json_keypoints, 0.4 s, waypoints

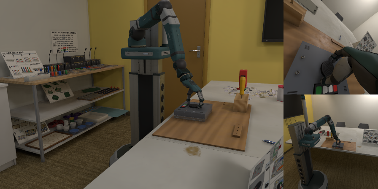R 377 492 67, 4 -2 -100, 52 86 0, 65, tips 15 7 124, 24 87 125, 6 87 125. Base. Camera 1638 762 416, -88 -41 -22, -42 91 -1
{"arm": {"points": [372.5, 494.0, 186.6, 354.7, 455.4, 66.5, 398.8, 528.5, 66.8], "thumb": [15.0, 6.7, 124.5], "index": [23.6, 87.0, 125.3], "middle": [5.8, 87.3, 125.2]}, "base": [0.0, 0.0, 0.000]}

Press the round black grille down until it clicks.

{"arm": {"points": [372.6, 494.4, 194.0, 355.7, 457.1, 73.9, 398.1, 527.4, 74.2], "thumb": [15.4, 7.6, 124.4], "index": [23.5, 85.0, 125.3], "middle": [6.5, 85.7, 125.2]}, "base": [-0.1, 0.0, 0.000]}
